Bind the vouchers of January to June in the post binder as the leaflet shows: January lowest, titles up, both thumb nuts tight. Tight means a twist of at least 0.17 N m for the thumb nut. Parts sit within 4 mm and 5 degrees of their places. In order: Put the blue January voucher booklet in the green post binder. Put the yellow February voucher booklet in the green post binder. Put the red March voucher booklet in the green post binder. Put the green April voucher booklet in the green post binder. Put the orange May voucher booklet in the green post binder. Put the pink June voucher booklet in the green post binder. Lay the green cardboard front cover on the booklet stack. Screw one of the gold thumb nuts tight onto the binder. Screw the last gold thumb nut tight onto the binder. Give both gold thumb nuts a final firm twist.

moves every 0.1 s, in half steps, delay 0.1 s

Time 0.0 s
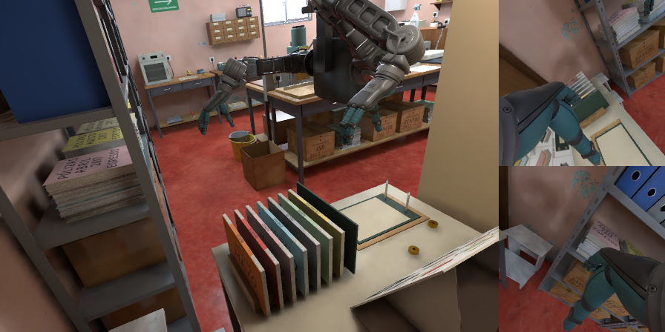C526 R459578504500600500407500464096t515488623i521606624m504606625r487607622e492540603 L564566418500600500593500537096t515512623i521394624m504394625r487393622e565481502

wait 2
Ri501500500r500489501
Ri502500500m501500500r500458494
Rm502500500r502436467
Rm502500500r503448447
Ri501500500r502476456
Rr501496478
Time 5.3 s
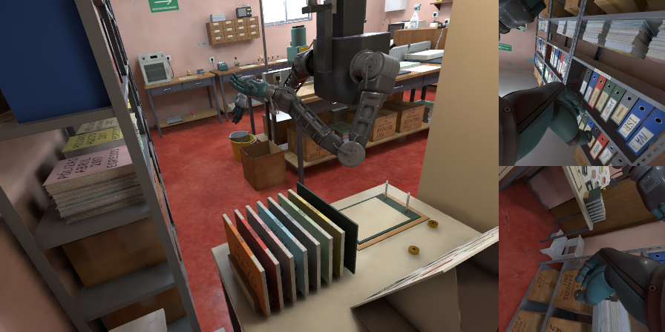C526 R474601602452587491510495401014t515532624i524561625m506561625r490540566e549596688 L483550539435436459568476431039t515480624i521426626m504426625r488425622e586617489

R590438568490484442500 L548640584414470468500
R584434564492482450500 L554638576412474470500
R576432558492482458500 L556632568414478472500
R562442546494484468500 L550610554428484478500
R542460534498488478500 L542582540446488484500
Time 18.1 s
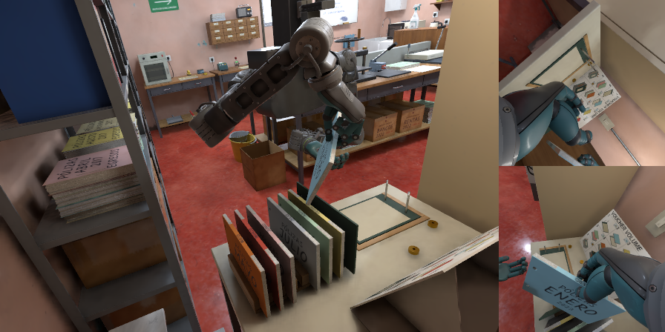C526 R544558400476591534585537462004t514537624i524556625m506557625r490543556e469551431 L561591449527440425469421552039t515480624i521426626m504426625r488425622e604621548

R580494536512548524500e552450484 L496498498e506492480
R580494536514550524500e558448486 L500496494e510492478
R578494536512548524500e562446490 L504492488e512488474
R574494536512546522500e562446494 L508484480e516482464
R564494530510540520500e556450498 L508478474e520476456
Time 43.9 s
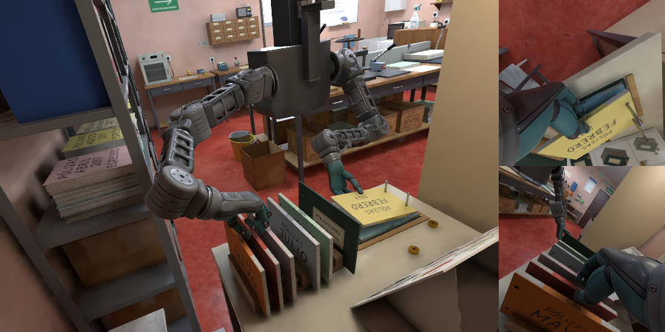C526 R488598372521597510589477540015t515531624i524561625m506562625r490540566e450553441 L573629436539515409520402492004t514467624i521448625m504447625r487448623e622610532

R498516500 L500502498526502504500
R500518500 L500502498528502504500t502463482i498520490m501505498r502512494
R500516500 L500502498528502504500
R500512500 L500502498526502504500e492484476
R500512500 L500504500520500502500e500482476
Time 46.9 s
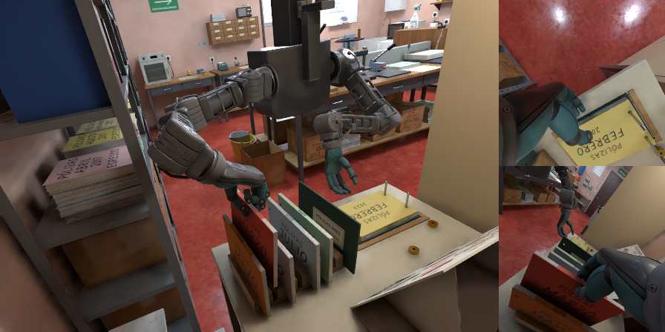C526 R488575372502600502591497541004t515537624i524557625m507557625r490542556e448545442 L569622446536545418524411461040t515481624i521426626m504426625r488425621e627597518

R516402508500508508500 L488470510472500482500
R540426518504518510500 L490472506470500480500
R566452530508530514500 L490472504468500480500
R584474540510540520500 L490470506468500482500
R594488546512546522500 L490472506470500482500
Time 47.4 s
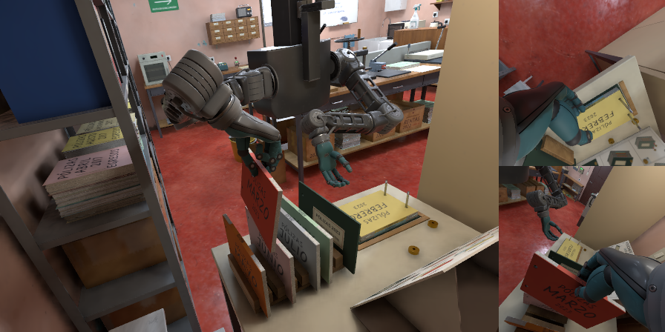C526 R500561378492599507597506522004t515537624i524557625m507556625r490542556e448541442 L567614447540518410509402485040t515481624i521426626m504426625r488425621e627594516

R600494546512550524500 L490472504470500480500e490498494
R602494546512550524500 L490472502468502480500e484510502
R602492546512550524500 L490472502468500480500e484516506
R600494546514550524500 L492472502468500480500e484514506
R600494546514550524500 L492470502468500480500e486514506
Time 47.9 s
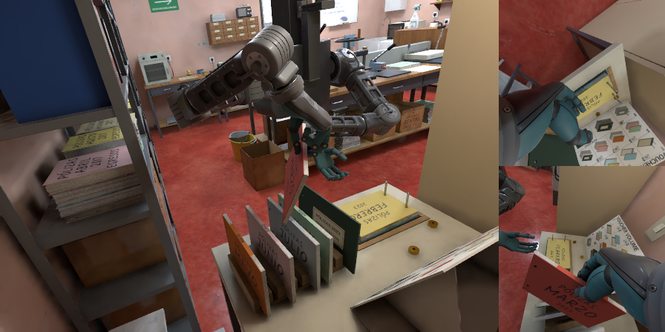C526 R526559391477594525594528480004t515537624i523557625m507556625r490542556e454540438 L564605448540484410490401513040t515480624i521426626m504426625r488425621e623595516

R600492546512548524500e556480474 L492470502468500480500e488514506
R600494546512548524500e564476474 L492472502470500482500e488512506
R598494546512550524500 L492472500470500482500e490510506
R598494544512550524500m499487494r500501500 L492472498470500480500e492512508
R596494544512550524500 L494470496470500482500e494512508
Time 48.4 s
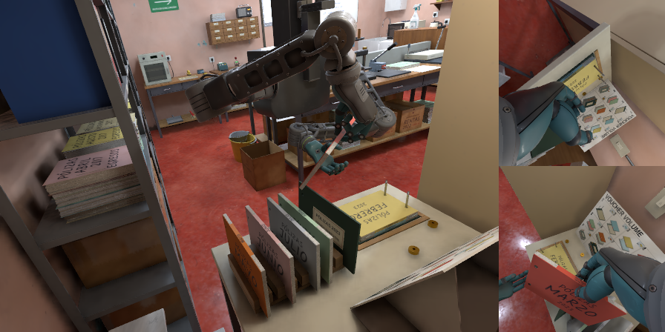C526 R551557404473584547568551448004t515537624i523556625m507556625r490542556e472534431 L562596448534454418474412539040t515480624i521426626m504426625r488425621e620598517

R592494544512546524500 L500470488476502486500e496510510
R584496540510542522500 L504468480484500490500e500510510
R566496530508534516500 L510468472492500494500e498512510
R542498520506522510500 L512470466496500498500e496514512
R520498510504512506500 L512478472e498510510
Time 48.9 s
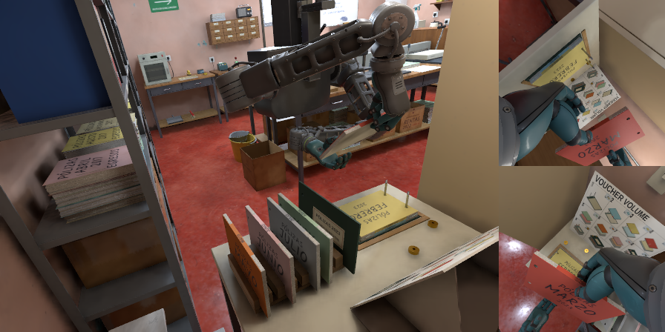C526 R571556414478575562538566435004t515537624i523556625m507556625r490543556e490530428 L563587442529441425467420551040t515480624i521426626m504426625r488425621e619601520

L508486480e496508508
R500498500500500500500 L504492490e498506506
hold
hold
hold
hold
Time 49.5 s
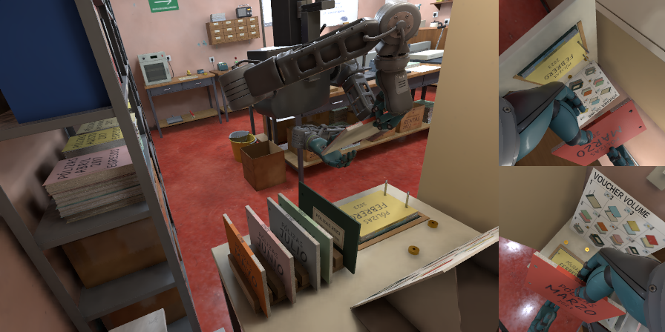C526 R572556414478575563537566434004t515537624i523556625m507556625r490543556e491529428 L564585440529441425467420551040t515480624i521426626m504426625r488425621e619603521

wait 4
L506488482500500502500t500496500i500506500m500505500r500504500
L510474466500498504500
L510470466500498504500i500506500m500505500r500504500
L506478478t500497500i500506500m500505500r500504500
L502488490500500502500t500497500i500506500m500505500r500504500
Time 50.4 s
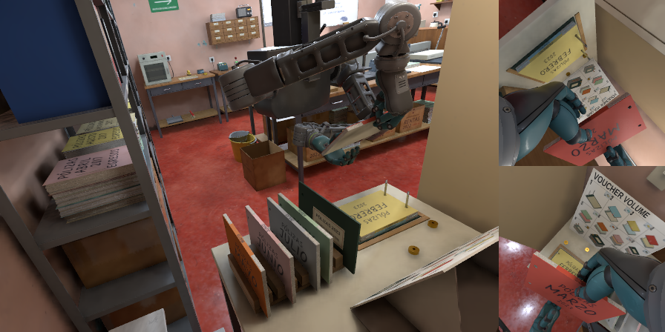C526 R572556414478575563537566434004t515537624i523556625m507556625r490543556e491529428 L565581435531441425469419550031t515477624i521432626m504431625r488429621e618601518

Lt500497500i500506500m500505500r500504500
L500496498t500496500i500506500m500505500r500504500
Lt500496500i500506500m500505500r500504500
L500500500t500496500i500506500m500505500r500504500
Lt500496500i500507500m500505500r500504500
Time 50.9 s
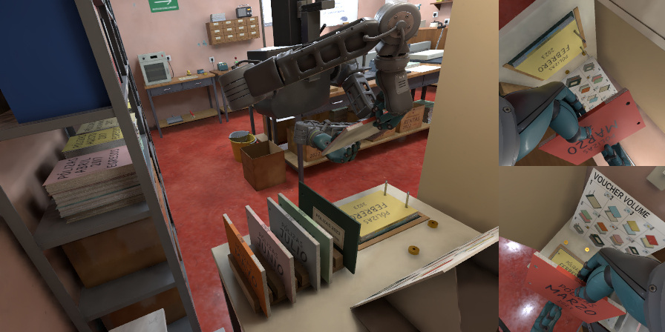C526 R572556414478575563537566434004t515537624i523556625m507556625r490543556e491529428 L566579434532441425469419550017t515472624i521441626m504439625r488435621e617600518

Lt500496500i500507500m500505500r500504500
Lt499496500i500506499m500505500r500504500
Lt499496500i500503499m500506500r500504500
Lt499500500m500506500r500504500
Lt501486496i499511496m500503498r500512500
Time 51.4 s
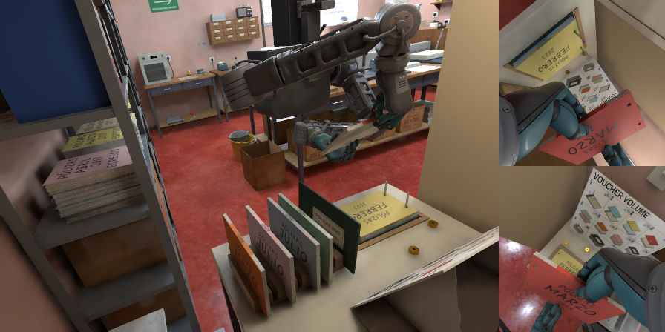C526 R572556414478575563537566434004t515537624i523556625m507556625r490543556e491529428 L566580434532441425469419550008t515469625i521447626m504446626r488442621e617600518

Lt503472489i498519492m500506495
Lt505462481i498524488m501508493
Lm501508495r501506497
R500500498t503522491i498489496m498490496 Lt504462481i495523488m501508496r501508496
Rt501508498i499496499m499497499 Lt504463482i497525488
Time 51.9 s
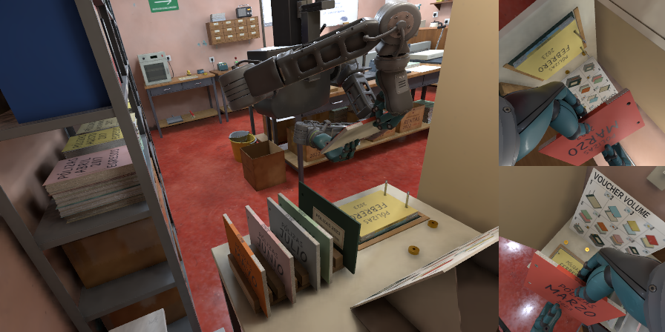C526 R572556414478575563537566434004t515537624i523557625m507556625r490543556e491529428 L566580434532441425469419550004t516467624i522448626m505448624r487448623e617600518

Rt500499500i500501500m500501500 Lr501507497
Rt499497500i500503500m501504500
Rt499496500i500504500m501506500
Rm501504500
Rt500498500 Li498527487m500507497
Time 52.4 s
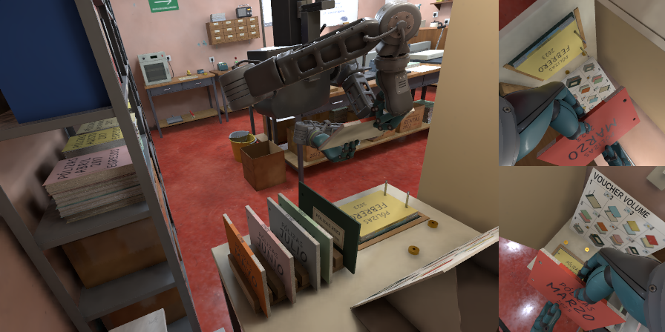C526 R572556414478575563537566435013t515533625i524561626m507560625r490543556e491529428 L566580434532441426469419550004t517467624i521448626m505448624r487451622e617600518

Ri500500499
Ri500500499
hold
R502496498
R504488492
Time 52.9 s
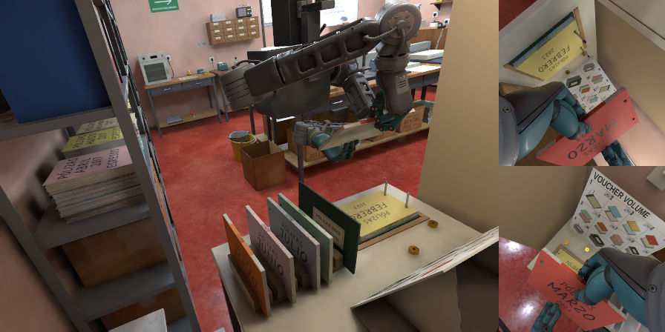C526 R572556413478575563537566435015t515532625i524563625m508561625r490543556e491529428 L566580434532441425469419550004t516467624i521448626m504449624r487451622e617600518

R506482484i500499500 L500500502
R500480476498494498500 L498506508t502463482i498525487m500505497r502506497
R492482472496488494500i500498500 L496512512502500502500
R472498470494476486500t500499500r500499501 L496520514508500504500
R454518470490462480500m499500500r500498505 L500526514516500506500
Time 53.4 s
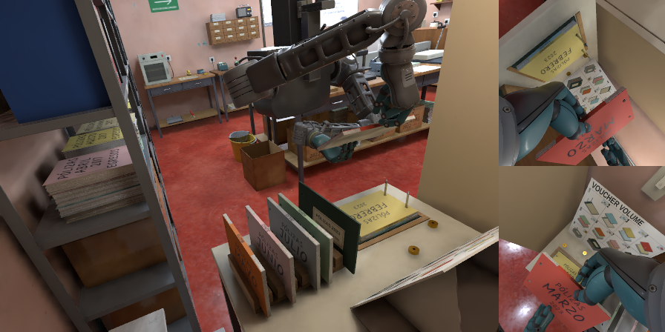C526 R569553406476578557550561438015t515531625i524561625m508561625r490543556e491528429 L565583436533445423471417547004t516467624i521448626m504449624r488452621e617602519

R438534472488454476500r500499505 L506530510524500510500
R432540476488448474500t500501500r500499505 L512532504528500514500
R428542474488446472500t500501500i500501500r500499505 L514532498530502516500e506502504
R428542474486446472500r500499505 L514532496532502516500e514490492
R428544474486446472500m500501500 L516530496534502514500t501463481i498526487m501504499r501504498e518482488
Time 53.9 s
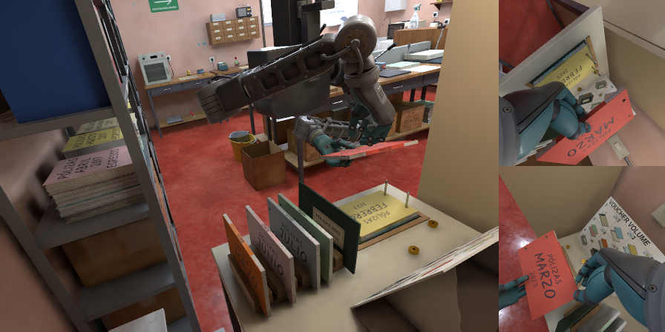C526 R552563400474589537583540461015t515532625i524562625m507561625r490541564e470538431 L568592437537469412482405526004t516467624i521448626m504449624r488452621e618603521

R428544474486446472500 L516532496534500514500e518482488
R426544474488446472500 L516534496532500514500e518482488
R424544474488446472500 L516534496530500514500e518486490
R426542472486446472500 L512532496524500512500e512494498
R426544472486446472500 L508534498516500508500
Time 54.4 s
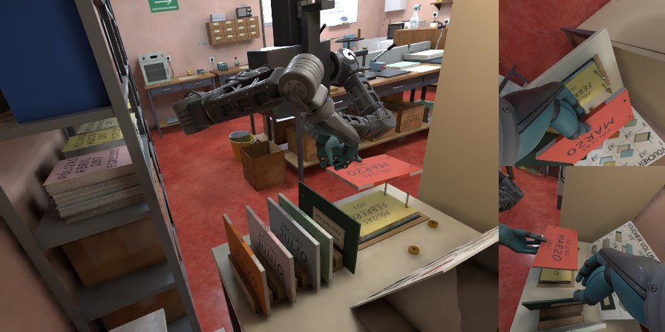C526 R533574392486598514599514503015t515532625i524562625m507562625r490541566e452545439 L572602436539499408494400498004t516467624i521448626m505449625r488451621e622600519

R428546474488448472500 L504536498508500504500
R432548476488452476500 L502532500
R448550480490462482500 L500524500
R464554486494474486500 L500516500
R482556492496486492500
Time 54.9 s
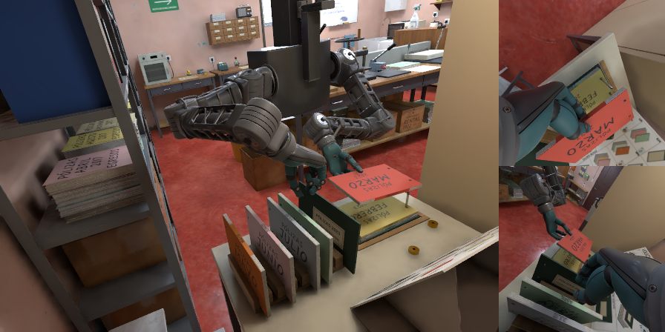C526 R519587386503600503592496539015t515532625i524562625m507562625r490541566e446549444 L572610436539504408496400494004t516467624i521448626m505449625r488451621e623601521

R494552498498494498500e496506504
R500540500
R500526500
hold
R500504500
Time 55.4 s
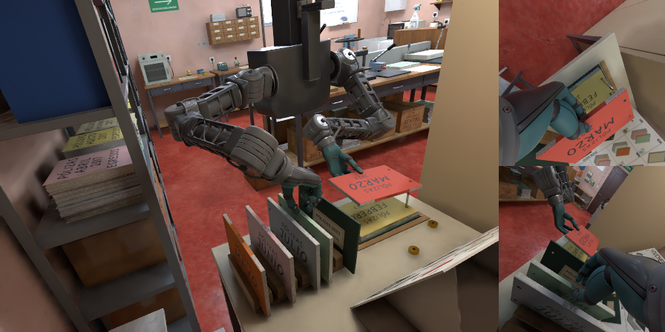C526 R518597386504600502591496541015t515532625i524562625m507562625r490541566e445551444 L573610436539504408496400494004t516467624i521448626m505449625r488451621e623601521

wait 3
L500502498
L500504498500500500500
L500508500500498500500
L500512500
L500514500502498500500
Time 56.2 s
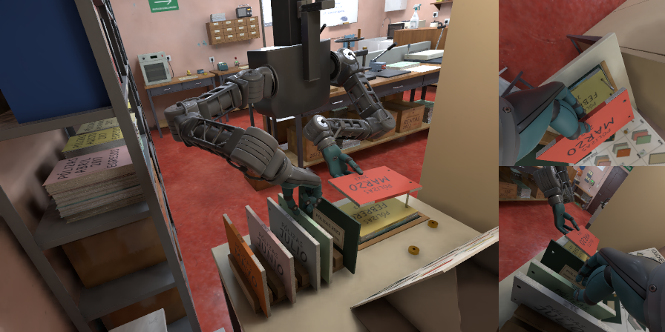C526 R518597386504600502591496541015t515532625i524562625m507562625r490541566e445551444 L573611436540504408496400494004t516467624i521448626m505449625r488451621e622602522

L500516498502496500500
L500516498m500503499r501505497
L498516498500498502500
L500514500498498506500
L500514500496498508500
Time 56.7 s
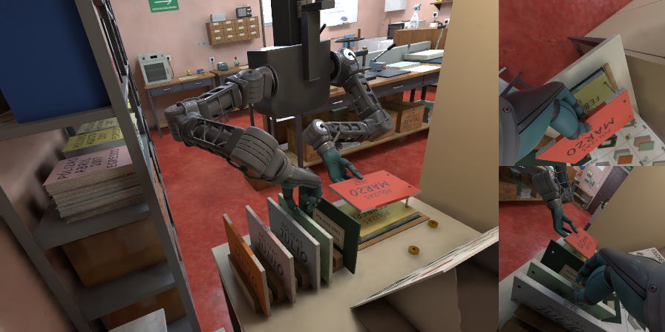C526 R518597386504600502591496541015t515532625i524562625m507562625r490541566e445551444 L573615435542506409497400493004t516467624i521448626m505448625r488451621e621603522

L500512500494498510500
L500512500494500510500
L500512500496500510500
L502510500496500510500
L500506500496500508500
